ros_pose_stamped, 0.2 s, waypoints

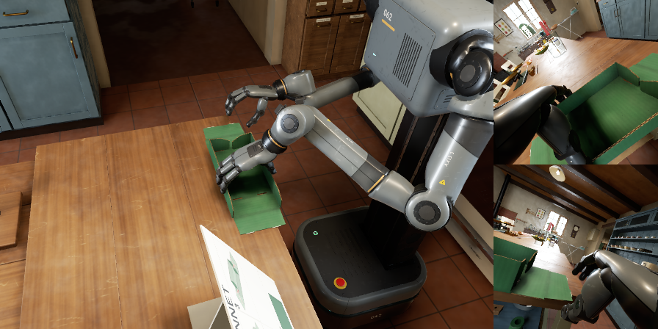R 455 -215 31, 62 16 -77, 77 -29 57, 60, tips 16 9 123, 27 85 125, 6 85 124, -16 85 121. L 510 47 40, -2 -9 -100, -100 4 2, 96, tips 17 26 116, 30 -118 115, 6 -116 119, -19 -115 116. Base. Camera 733 749 799, -22 -68 -70, -96 27 3
right_pose: {position: {x: 0.4554, y: -0.2151, z: 0.0306}, orientation: {x: 0.739, y: 0.581, z: 0.313, w: 0.137}}
right_gripper: {position: 0.0596}
right_thumb: {thumb_x: 0.0164, thumb_y: 0.0087, thumb_z: 0.1233}
right_index: {index_x: 0.0270, index_y: 0.0848, index_z: 0.1248}
right_middle: {middle_x: 0.0056, middle_y: 0.0849, middle_z: 0.1245}
right_ring: {ring_x: -0.0160, ring_y: 0.0851, ring_z: 0.1209}
left_pose: {position: {x: 0.5104, y: 0.0473, z: 0.0399}, orientation: {x: 0.693, y: -0.719, z: 0.025, w: 0.039}}
left_gripper: {position: 0.0960}
left_thumb: {thumb_x: 0.0169, thumb_y: 0.0260, thumb_z: 0.1156}
left_index: {index_x: 0.0304, index_y: -0.1180, index_z: 0.1151}
left_middle: {middle_x: 0.0056, middle_y: -0.1162, middle_z: 0.1190}
left_ring: {ring_x: -0.0189, ring_y: -0.1154, ring_z: 0.1162}
base: {forward: 0.0000, left: 0.0000, turn_left: 0.000}

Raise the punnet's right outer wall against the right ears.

right_pose: {position: {x: 0.4597, y: -0.2104, z: 0.0089}, orientation: {x: 0.738, y: 0.580, z: 0.316, w: 0.139}}
right_gripper: {position: 0.0599}
right_thumb: {thumb_x: 0.0165, thumb_y: 0.0092, thumb_z: 0.1233}
right_index: {index_x: 0.0268, index_y: 0.0850, index_z: 0.1248}
right_middle: {middle_x: 0.0056, middle_y: 0.0852, middle_z: 0.1245}
right_ring: {ring_x: -0.0158, ring_y: 0.0853, ring_z: 0.1209}
left_pose: {position: {x: 0.5099, y: 0.0474, z: 0.0365}, orientation: {x: 0.694, y: -0.718, z: 0.023, w: 0.041}}
left_thumb: {thumb_x: 0.0170, thumb_y: 0.0141, thumb_z: 0.1209}
left_index: {index_x: 0.0314, index_y: -0.1131, index_z: 0.1180}
left_middle: {middle_x: 0.0056, middle_y: -0.1099, middle_z: 0.1208}
left_ring: {ring_x: -0.0209, ring_y: -0.1113, ring_z: 0.1179}
base: {forward: -0.0001, left: 0.0000, turn_left: 0.000}
